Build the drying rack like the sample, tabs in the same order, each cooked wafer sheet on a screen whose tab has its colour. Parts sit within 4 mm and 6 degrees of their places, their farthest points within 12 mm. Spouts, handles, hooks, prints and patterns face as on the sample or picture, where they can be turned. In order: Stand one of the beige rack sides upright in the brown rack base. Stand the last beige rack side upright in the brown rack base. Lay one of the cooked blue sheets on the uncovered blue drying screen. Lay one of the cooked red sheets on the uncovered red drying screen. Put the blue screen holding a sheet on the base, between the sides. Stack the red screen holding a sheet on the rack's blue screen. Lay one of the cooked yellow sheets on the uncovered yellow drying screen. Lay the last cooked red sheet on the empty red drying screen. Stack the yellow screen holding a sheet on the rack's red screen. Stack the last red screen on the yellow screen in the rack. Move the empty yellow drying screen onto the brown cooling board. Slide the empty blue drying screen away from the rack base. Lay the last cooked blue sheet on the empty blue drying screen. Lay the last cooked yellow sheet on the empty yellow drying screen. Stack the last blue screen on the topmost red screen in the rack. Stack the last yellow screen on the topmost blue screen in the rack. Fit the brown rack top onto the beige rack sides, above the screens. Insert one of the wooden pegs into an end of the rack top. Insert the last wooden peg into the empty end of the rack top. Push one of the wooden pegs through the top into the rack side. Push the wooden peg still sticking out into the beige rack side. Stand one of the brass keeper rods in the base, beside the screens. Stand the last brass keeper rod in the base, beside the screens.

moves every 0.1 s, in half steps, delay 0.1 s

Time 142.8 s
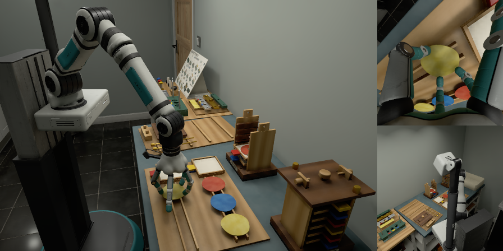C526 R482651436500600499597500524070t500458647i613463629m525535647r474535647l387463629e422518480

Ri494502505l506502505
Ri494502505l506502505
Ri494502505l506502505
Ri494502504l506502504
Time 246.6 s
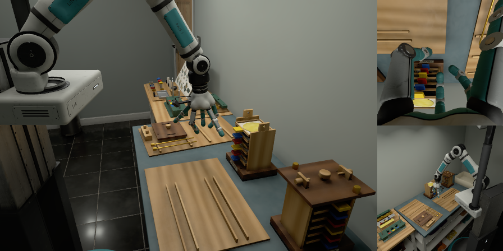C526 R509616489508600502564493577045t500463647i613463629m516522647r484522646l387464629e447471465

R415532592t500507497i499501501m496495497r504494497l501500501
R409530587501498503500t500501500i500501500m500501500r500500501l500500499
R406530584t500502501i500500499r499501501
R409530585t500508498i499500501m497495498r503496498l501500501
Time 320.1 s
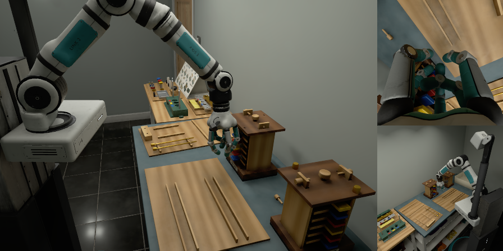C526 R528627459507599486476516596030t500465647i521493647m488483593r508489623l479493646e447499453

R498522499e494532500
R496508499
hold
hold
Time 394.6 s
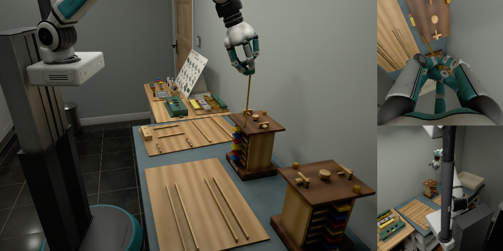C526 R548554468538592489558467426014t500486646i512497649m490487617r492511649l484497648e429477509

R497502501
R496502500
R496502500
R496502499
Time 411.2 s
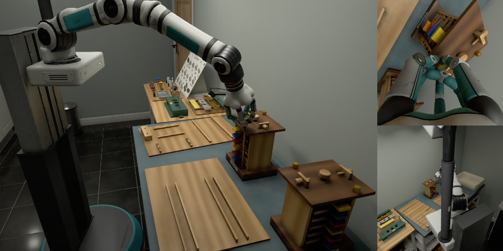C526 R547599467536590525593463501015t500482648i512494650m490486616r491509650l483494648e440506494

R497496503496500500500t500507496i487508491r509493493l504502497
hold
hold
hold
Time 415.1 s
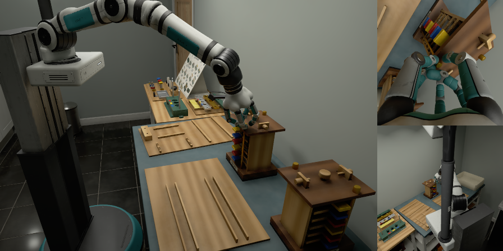C526 R547602467536591521593463503021t500482647i520493647m490486616r488516646l483494646e440505496

R475458497
R468470494
R476484495
hold
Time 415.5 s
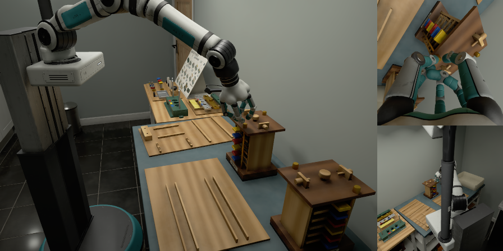C526 R543595467536591521593462503021t500482647i520493647m490486616r488517646l483494646e437497496

hold
R499498502
Rt500489500i505498499m498497490r496505500l489497500
Rt500482500m497496487l490497499
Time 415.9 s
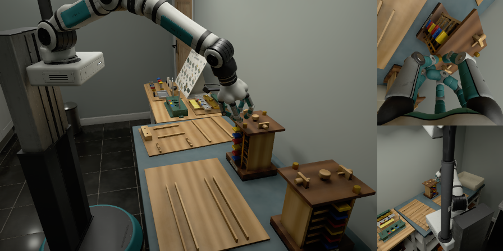C526 R542595466536591521593463503021t500482647i520493647m490486616r488517646l483494646e436497496

Rt500484500m497496487r497504500l490497499
Rm499498489l489496501
Rm500500491l491497501
Rm500500492
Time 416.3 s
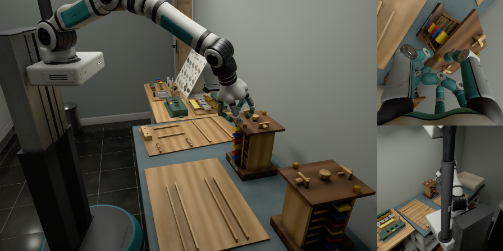C526 R542595466536591521593462503040t500464647i525492646m487482602r485521646l471491646e436496496

Rm500501494
hold
hold
hold
R485498505
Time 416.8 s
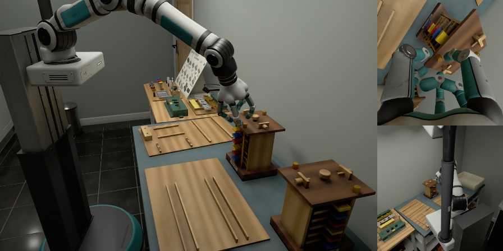C526 R542595466536591521593463503040t500464647i525492646m487483593r484521646l465489647e436496496

R470498512
R450504524504498500500
R434518539510498497500
R429544556522498493500
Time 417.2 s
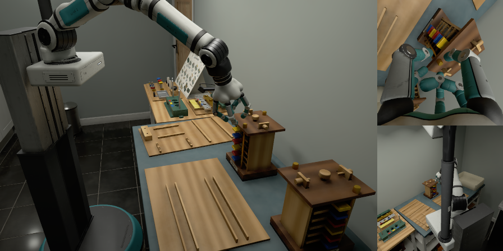C526 R538595468536591521593462503040t500464647i525492646m487483593r484521646l465489647e434491497

R436566567532496489500
R451578565537500482500
R468578556536504478500
R482574540532510472500
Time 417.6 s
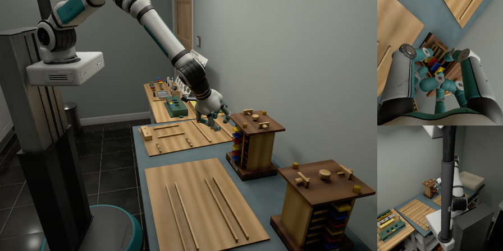C526 R524608482543581540589455496040t500464647i525492646m487483593r484521646l465489647e431489494

R494570521527518470500
R503570497519526469500
R510574474511534470500
R516582453504540474500
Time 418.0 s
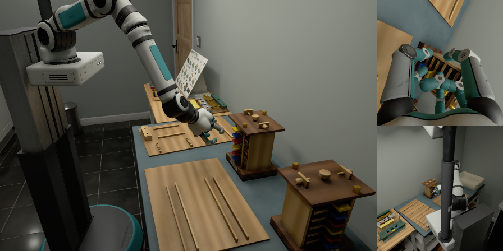C526 R523623488563561548576440475040t500464647i525492646m487483593r484521646l465489647e434501488

R523586440498544478500
R530578445497538486500
R534562462497526492500
R536538484497514497500
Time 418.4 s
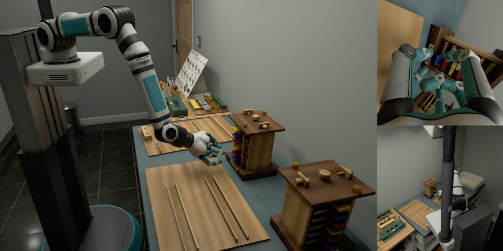C526 R528641476583549527556431455040t500464647i525492646m487483593r484521646l465489647e437519484

R534518500
R521504506
R506500502
hold
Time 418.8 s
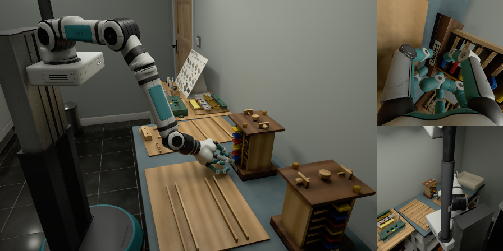C526 R535647474585548522553429453040t500464647i525492646m487483593r484521646l465489647e439527486

hold
R507500503
R513504505
R515504506
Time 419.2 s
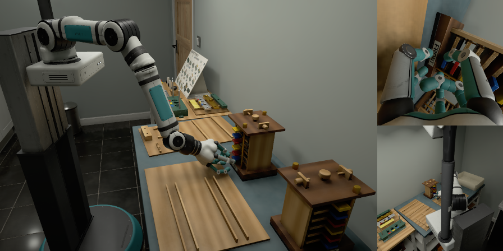C526 R536647474585548522553429453040t500464647i525492646m487483593r484521646l465489647e440528487

R515500506
R513498505
R511498504
R506498502
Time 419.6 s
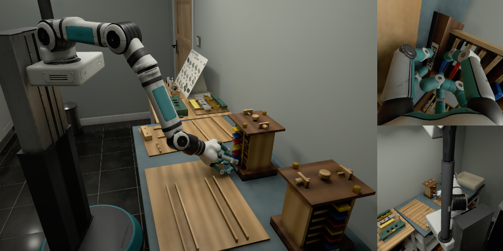C526 R540648475585548522553429453040t500464647i525492646m487483593r484521646l465489647e441530488

hold
hold
Ri496502500r502497500
hold
Rr502497500
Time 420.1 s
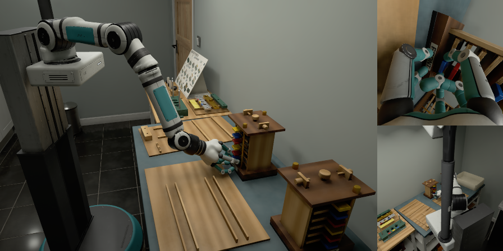C526 R540648476585548522553429453039t500464647i524492647m487483593r485520646l465489647e441530488

Rr502498500
Ri496501500r503497500
Ri495502499r504496499
hold
Ri494503497r505495497
hold
Rr505496497
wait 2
R496498500
R493498502
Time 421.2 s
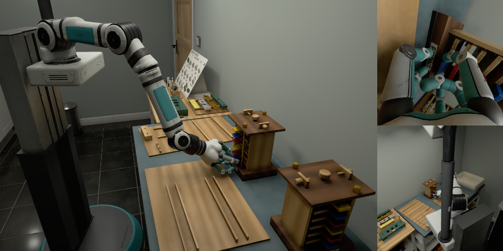C526 R540648475585548522553429453038t500464647i522493647m487483593r486519647l465489647e441530488

R493498502
R493498502
hold
hold
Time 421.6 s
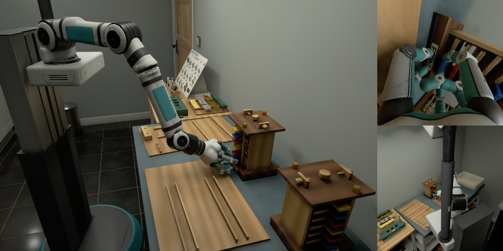C526 R540648476585548522553429453038t500464647i522493647m487483593r486519647l465489647e441530488

R497498501
hold
Ri504499500r498503500
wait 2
Ri503499500r498503500
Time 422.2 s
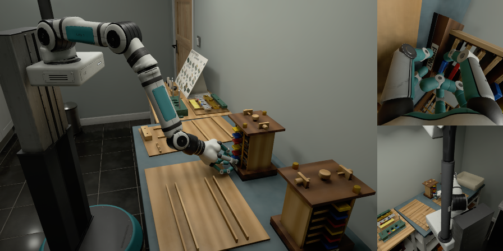C526 R539648476585548522553429453039t500464647i524492647m487483593r485520647l465489647e441530488

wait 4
Ri500500499
hold
hold
R496484499
R494470498
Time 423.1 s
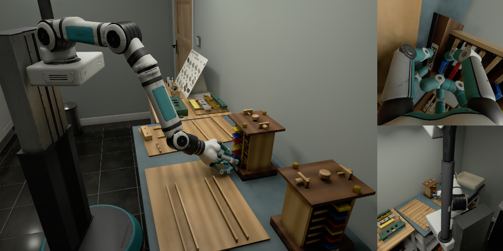C526 R539648476585548522553429453041t500463647i527491646m487483593r483523647l465489647e441530488

R499464497
R502470501
R504482501
hold
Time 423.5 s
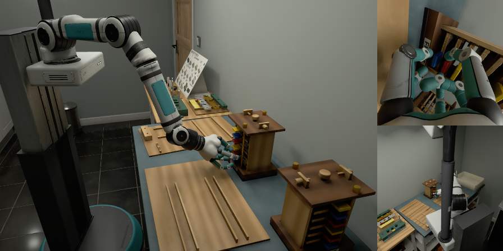C526 R539642475585548522552429453041t500463647i527491646m487483593r483523647l465489647e440524488

hold
hold
Ri496501501r503496500
hold
hold
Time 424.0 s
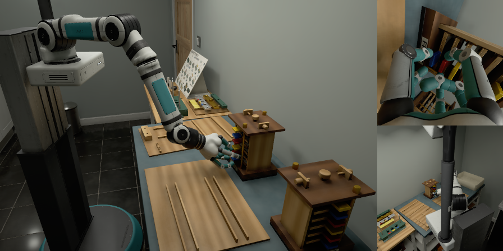C526 R540641475585548522553429453041t500463647i526491647m487483593r483523647l465489647e440524488

Ri497501499r502497499
hold
Ri496502499
Ri495502499r503497499
Ri495503499r504496498
Ri494503498
Ri494503497r505495497
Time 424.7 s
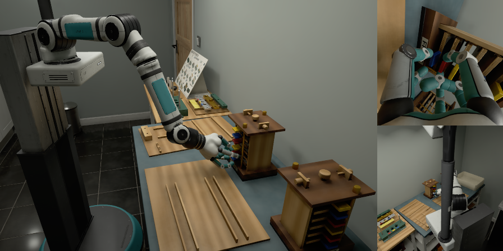C526 R540641475585548522553429453038t500464647i522493647m487483593r486519647l465489647e440524488

hold
Rr506495497
R497498501
R495498502
R494498504
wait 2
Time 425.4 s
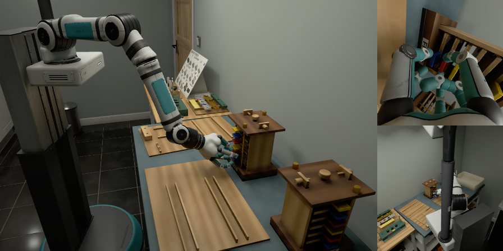C526 R539641476585548522553429453038t500464647i522493647m487483593r486519647l465489647e440523488

R497498501
hold
Ri504499500r498503500
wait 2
Ri503499500r497504500
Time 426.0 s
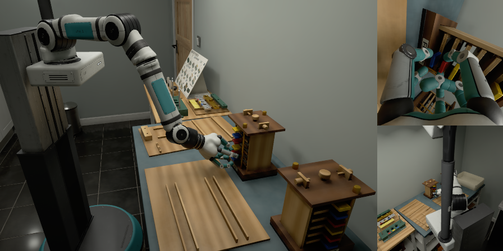C526 R539641476585548522553429453039t500464647i524492647m487483593r485520647l465489647e440523488

Rr498502500
Rr499501500
hold
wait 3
R482496497
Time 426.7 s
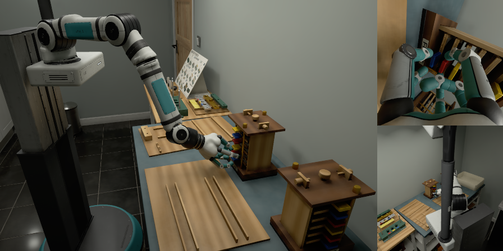C526 R539641476585548522553429453041t500463647i527491647m487483593r483523647l465489647e440523488

R466492493
R459474491
R459454491
R459438491
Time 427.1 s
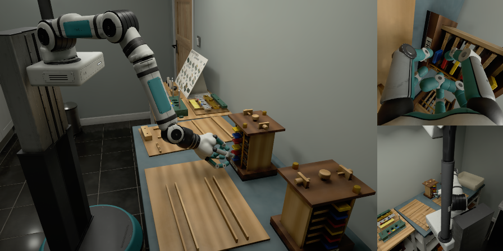C526 R535640475585549522553429453041t500463647i527491647m487483593r483523647l465489647e439519486

R462434494500500500500
R470442495
R476456495
R485476499
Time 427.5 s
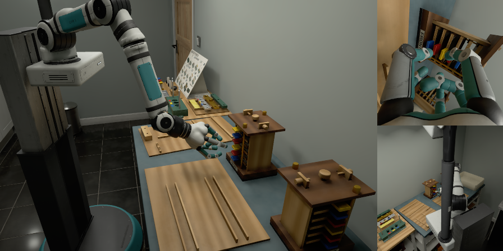C526 R526626472585548521552429453041t500463647i527491647m487483593r483523647l465489647e434505485

hold
hold
hold
R478486496t500504500i533489505m507508524r498504500l468490504
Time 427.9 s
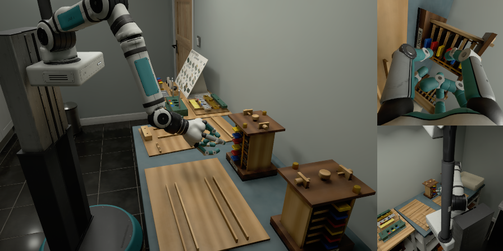C526 R524624472585548521552429453041t500463647i527491647m487483593r483523647l465489647e433503485

R452474490t500501500i584473484m532544553r496506500l429477489
R433464485t500496500m533544548r494509500l435479487
R425462484t500491500m526535527r493509500l461487484
R433464485t500489500i517494487m519526508r493510500l485495489
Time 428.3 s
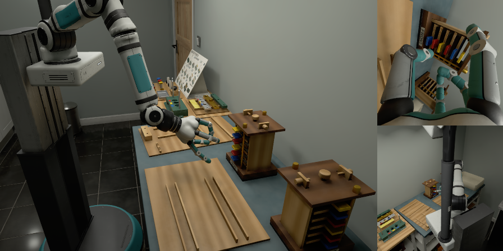C526 R516619470585548521552429453040t500464647i594470643m508511638r480528647l407470644e428497483

R448472491t500489500m513518503r493510500l490497492
R472484496t500489500i504499496m511516502r493510500l491497493
R489494500t500489500i504499496m509513501r493510500l494498495
Rt500492500i504499496m506509500
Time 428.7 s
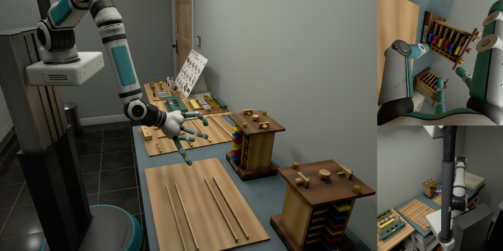C526 R505614467585548521552429453077t500452647i609465633m526536646r473538647l392465633e422490481

Ri503499498
Rl498499498
Ri503499497r499501500
hold
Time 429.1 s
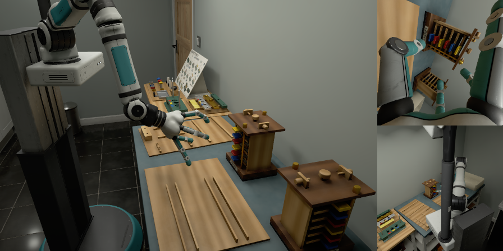C526 R505614468585548522552429453098t500443647i611464631m534547647r467546647l389464631e422490481

Rl499500499
hold
hold
hold
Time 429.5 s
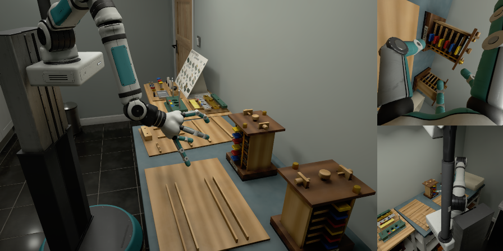C526 R505614468585548522552429453099t500443647i612464629m534547647r466546647l387463629e422490481

hold
hold
hold
hold
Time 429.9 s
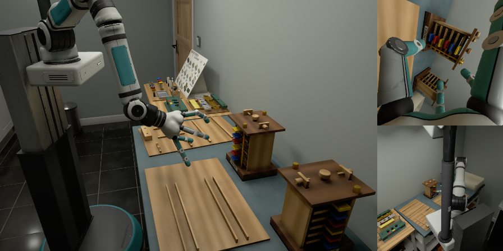C526 R505614468585548522552429453099t500443647i612464629m534547647r466547647l387463629e422490481

done
